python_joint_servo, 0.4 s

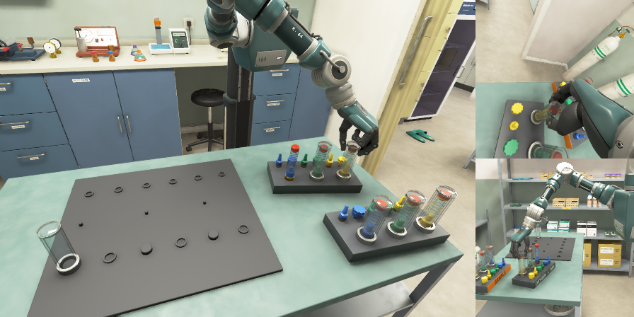R joints 120 23 -138 101 85 -21 44, 576 5 143, 0 1 -100, 77 64 1, 27, tips 13 25 124, 24 67 126, 5 67 125, -10 43 56, -22 42 51. Torso joints 732. Base. Camera 952 -561 501, -72 39 -57, 45 89 4
arm.servo_j([2.099, 0.404, -2.406, 1.765, 1.482, -0.359, 0.763])
arm.gripper.move(0.027)
arm.move_thumb(0.013, 0.025, 0.124)
arm.move_index(0.024, 0.067, 0.126)
arm.move_middle(0.005, 0.067, 0.125)
arm.move_ring(-0.010, 0.043, 0.056)
arm.move_little(-0.022, 0.042, 0.051)
torso.move(0.732)
base.move(0.000, 0.000, 0.000)

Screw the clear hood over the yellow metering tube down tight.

arm.servo_j([1.993, 0.380, -2.192, 1.835, 1.103, -0.930, 1.607])
arm.gripper.move(0.012)
arm.move_thumb(0.020, 0.047, 0.117)
arm.move_index(0.022, 0.053, 0.122)
arm.move_middle(0.005, 0.057, 0.122)
torso.move(0.730)
